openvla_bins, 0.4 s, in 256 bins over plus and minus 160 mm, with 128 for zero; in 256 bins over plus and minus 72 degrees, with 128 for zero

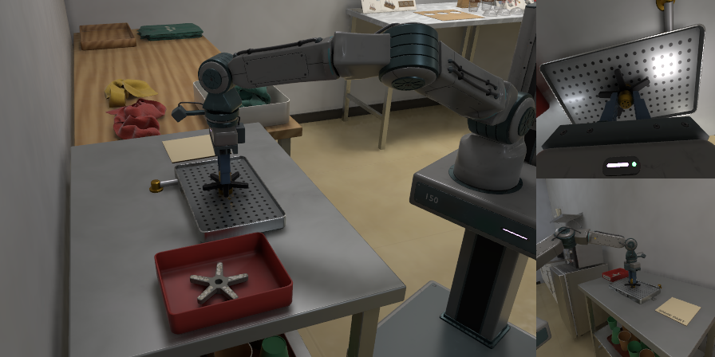R -95 -9 1050, -1 88 48, -21 -47 86, 26. Camera 561, 0 -88 -48

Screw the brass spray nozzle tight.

128 128 128 128 140 135 34
